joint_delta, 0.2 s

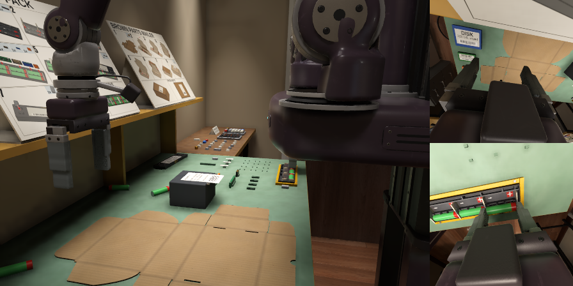R joints 83 58 39 52 0 29 -85, 114 -643 36, 0 -1 -100, 2 -100 1, 64. L joints 3 31 17 104 0 28 -3, 441 205 220, 0 0 -100, 0 -100 0, 94. Torso joints 807. Base. Camera 95 670 384, 24 -95 -21, -97 -25 1

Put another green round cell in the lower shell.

R500501499499499501501510 B500500500
